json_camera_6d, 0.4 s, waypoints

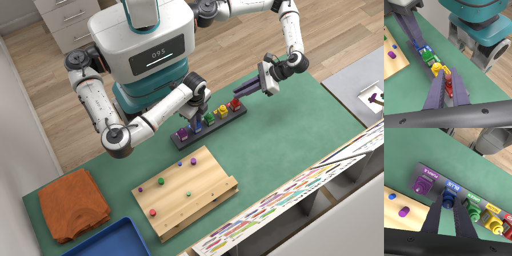R 16 -20 1247, 3 47 88, 60 -72 36, 24. L 178 -136 1248, -72 35 60, -4 -88 48, 14. Base. Camera 1178, -3 -47 -88
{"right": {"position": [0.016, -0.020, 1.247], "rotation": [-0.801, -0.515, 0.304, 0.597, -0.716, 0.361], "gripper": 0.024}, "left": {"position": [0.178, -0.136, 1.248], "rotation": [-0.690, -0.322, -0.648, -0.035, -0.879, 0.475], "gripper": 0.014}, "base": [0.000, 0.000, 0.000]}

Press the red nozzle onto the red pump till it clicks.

{"right": {"position": [0.016, -0.020, 1.247], "rotation": [-0.074, -0.878, 0.474, 0.997, -0.080, 0.008], "gripper": 0.000}, "left": {"position": [0.178, -0.136, 1.248], "rotation": [-0.690, -0.322, -0.648, -0.036, -0.879, 0.475], "gripper": 0.000}, "base": [0.000, 0.000, 0.000]}
